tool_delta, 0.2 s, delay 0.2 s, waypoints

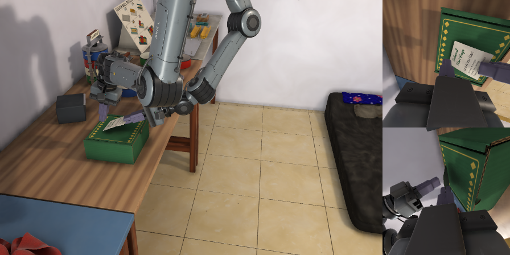R -224 652 1102, -95 30 -5, 30 95 -7, 0. L -309 641 1101, -23 97 4, 95 24 -19, 0. Base. Camera 775, 0 53 85, 100 0 0

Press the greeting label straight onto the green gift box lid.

R502518506500501500499 L514517523501501500500 B500500500
